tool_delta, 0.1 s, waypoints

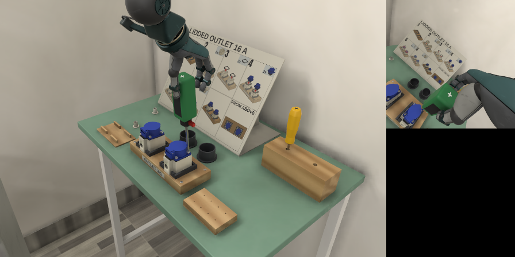R -7 334 690, -4 100 5, 75 0 66, 52, tips 15 13 124, 24 80 125, 6 81 126. Base. Camera 608, 0 54 84, 100 -1 0

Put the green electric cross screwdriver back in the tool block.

R513500504496501498499t500500499i500500499m500500500 B500500500
